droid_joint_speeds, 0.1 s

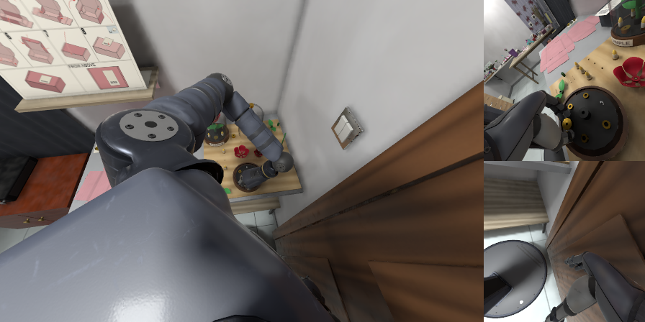R joints -46 5 -9 126 0 -68 3, 153 -164 807, -43 0 -90, 89 15 -43, 96, tips 15 -12 123, 21 106 124, 4 106 125, -13 107 122, -28 104 102. L joints 64 40 -114 105 82 -88 -142, 294 243 859, 0 1 -100, 84 -54 0, 24, tips 14 -26 125, 23 -66 125, 6 -65 125, -10 -42 56, -22 -41 51. Torso joints 842. Base. Head 51 60. Camera 92 50 1537, 31 38 -87, 77 -63 0

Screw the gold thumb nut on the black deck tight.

[-0.01, 0.01, 0.01, 0.00, 0.02, 0.01, 0.00, 0.00, 0.000, 0.000, 0.000, 0.000, 0.000, 0.000, 0.000, 0.000, 0.000, 0.000, 0.000, 0.000, 0.000, 0.000, 0.000, -0.28, 0.50, 0.49, -0.14, 0.61, 0.62, 0.97, 0.71, 0.002, -0.012, 0.000, 0.000, 0.000, 0.000, 0.000, 0.000, 0.000, -0.010, -0.007, 0.023, -0.001, -0.008, 0.022, 0.000, 0.000, 0.000, 0.00, 0.00, 0.00]
